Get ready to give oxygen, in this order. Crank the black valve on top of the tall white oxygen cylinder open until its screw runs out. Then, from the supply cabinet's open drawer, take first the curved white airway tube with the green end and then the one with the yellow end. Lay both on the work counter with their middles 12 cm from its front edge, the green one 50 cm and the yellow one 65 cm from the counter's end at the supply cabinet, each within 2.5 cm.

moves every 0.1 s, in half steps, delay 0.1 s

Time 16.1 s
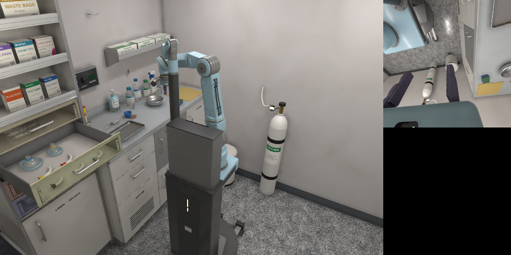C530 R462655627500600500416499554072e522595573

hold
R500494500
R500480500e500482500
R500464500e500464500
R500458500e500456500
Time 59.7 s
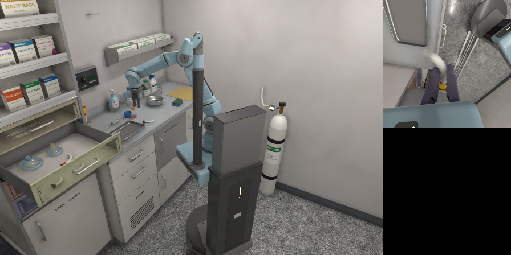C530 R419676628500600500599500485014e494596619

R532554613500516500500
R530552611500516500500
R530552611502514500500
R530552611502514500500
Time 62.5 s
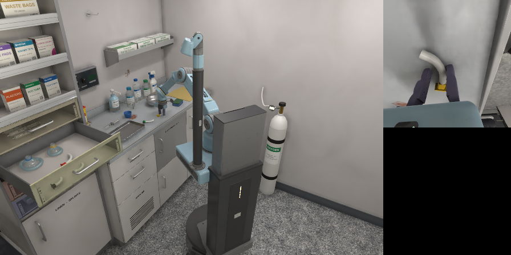C530 R445736717500600500584500446046e492639670

R502484498
R502470500500500500500
R502454500
R502438498
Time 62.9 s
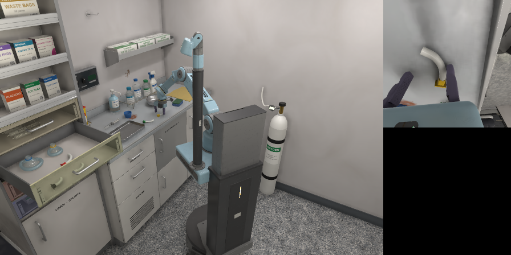C530 R445733717501600500584500446072e492637669

R506426494
R518416489
R531414481
R539426475
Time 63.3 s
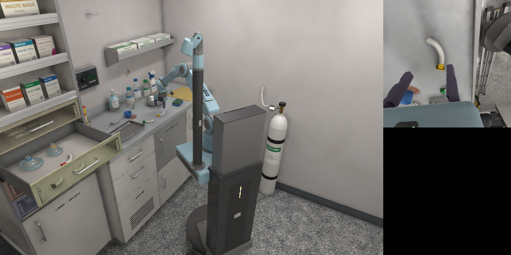C530 R448715715500600500584500446072e498624663

R539442475
R529462481
R518478489
R510488494
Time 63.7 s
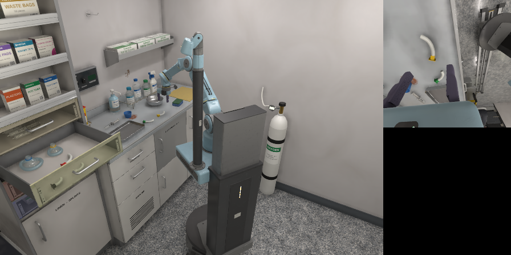C530 R455704711500600500584500446072e504615658

hold
hold
hold
hold
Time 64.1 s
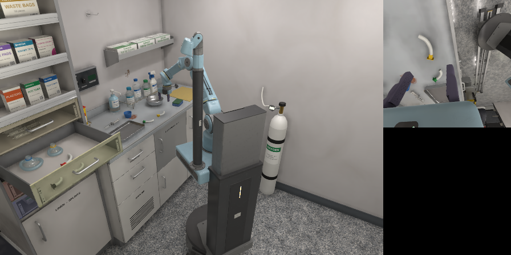C530 R456703710500600500584500446072e504614657

hold
hold
hold
hold
